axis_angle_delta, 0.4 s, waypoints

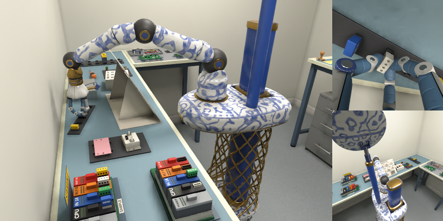R 657 -120 32, 0 -3 -100, 30 95 -3, 7, tips 0 -16 146, 4 8 142, -6 8 143. Base. Camera 605 1001 578, -27 -85 -45, -95 30 0

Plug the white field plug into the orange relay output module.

position: -0.6 1.3 7.0; rotation: 0.18 0.61 0.78 0.7; gripper: 3.3; thumb: 0.0 3.3 -2.4; index: -3.0 -2.3 -3.2; middle: 2.9 -2.2 -3.1
base: 0.0 0.0 0.0
